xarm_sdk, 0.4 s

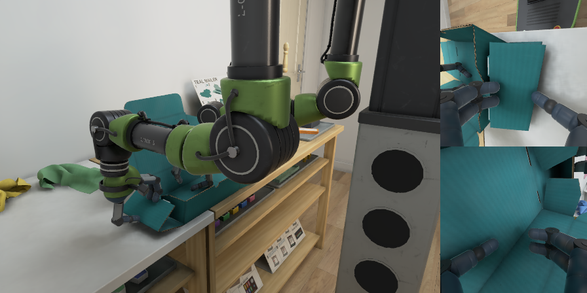R 435 -12 24, 32 59 -74, 34 66 67, 42, tips 0 -30 130, 12 29 131, -12 29 131. L 392 164 45, -1 -55 -84, 2 84 -55, 46, tips 0 35 132, 12 -28 131, -12 -28 131. Base. Camera -161 576 436, 58 -75 -32, -79 -61 -1
right.set_servo_cartesian([435.5, -12.3, 24.5, 138.1, 0.6, 152.3])
right.set_gripper_position(284)
right.move_thumb(0.0, -30.3, 129.5)
right.move_index(11.5, 28.8, 130.6)
right.move_middle(-11.5, 29.2, 130.9)
left.set_servo_cartesian([392.0, 164.3, 44.8, -147.0, 0.0, 178.9])
left.set_gripper_position(309)
left.move_thumb(0.0, 34.9, 131.5)
left.move_index(11.5, -28.2, 130.8)
left.move_middle(-11.5, -27.9, 130.7)
base.move(0.0, 0.0, 0.0)

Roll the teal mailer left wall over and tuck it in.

right.set_servo_cartesian([433.6, -11.5, 14.5, 137.0, 0.2, 152.2])
right.set_gripper_position(396)
right.move_thumb(0.0, -48.8, 133.9)
right.move_index(11.5, 29.2, 130.5)
right.move_middle(-11.5, 29.0, 130.8)
left.set_servo_cartesian([391.5, 132.1, 70.5, -162.3, -0.2, 179.1])
left.set_gripper_position(195)
left.move_thumb(0.0, 23.9, 127.5)
left.move_index(11.5, -21.4, 129.3)
left.move_middle(-11.5, -21.1, 129.3)
base.move(-0.1, -0.2, 0.0)
